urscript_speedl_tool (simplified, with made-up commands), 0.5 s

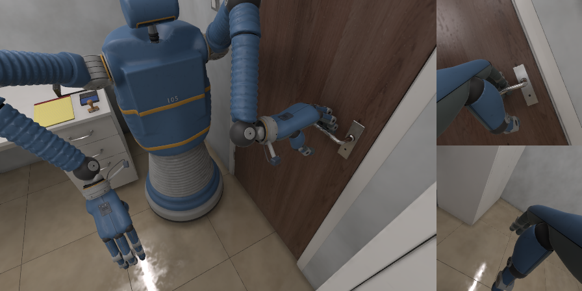R -351 857 375, 6 100 -3, 50 -6 -86, 154, tips 26 -17 196, 37 167 198, 7 168 200, -22 168 194. L 348 558 587, 66 73 15, -62 65 -43, 72, tips 27 -26 198, 37 -124 199, 7 -124 199, -22 -125 194. Camera 1541, -1 70 71, 100 2 0

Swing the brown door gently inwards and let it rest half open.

right: speedl(in_tool([0.000, -0.001, -0.001, 0.00, 0.00, 0.00]), a=5)
right: rq_move(0)
right: set_thumb([0.000, 0.000, 0.000])
right: set_index([0.000, 0.000, 0.000])
right: set_middle([0.000, 0.000, 0.000])
right: set_ring([0.000, 0.000, 0.000])
left: speedl(in_tool([-0.003, 0.077, 0.090, 0.01, 0.07, -0.05]), a=5)
left: rq_move(136)
left: set_thumb([0.000, 0.000, 0.000])
left: set_index([0.000, 0.000, 0.000])
left: set_middle([0.000, 0.000, 0.000])
left: set_ring([0.000, 0.000, 0.000])
